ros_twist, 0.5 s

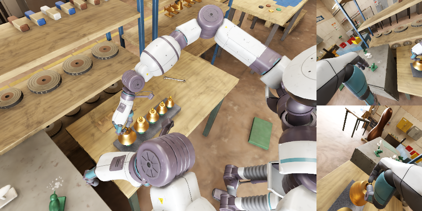R 754 105 179, 0 0 -100, 24 97 0, 1, tips 24 42 132, 28 70 136, 9 56 79. L 593 399 437, 0 -1 -100, -97 -24 0, 119, tips 21 14 152, 30 -130 154, 6 -130 154. Base. Camera 445 544 992, 20 -61 -77, -94 -34 3

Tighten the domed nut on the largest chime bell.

right_twist: {linear: {x: -0.001, y: 0.001, z: 0.000}, angular: {x: 0.01, y: 0.01, z: 1.26}}
right_gripper: {position: 0.011}
right_thumb: {thumb_x: 0.000, thumb_y: -0.013, thumb_z: 0.001}
right_index: {index_x: -0.003, index_y: 0.021, index_z: -0.002}
right_middle: {middle_x: 0.000, middle_y: 0.000, middle_z: 0.008}
left_twist: {linear: {x: 0.000, y: 0.000, z: 0.000}, angular: {x: 0.00, y: 0.00, z: 0.00}}
left_gripper: {position: 0.119}
left_thumb: {thumb_x: 0.000, thumb_y: 0.000, thumb_z: 0.000}
left_index: {index_x: 0.000, index_y: 0.000, index_z: 0.000}
left_middle: {middle_x: 0.000, middle_y: 0.000, middle_z: 0.000}
cmd_vel: {linear: {x: 0.000, y: 0.000}, angular: {z: 0.000}}
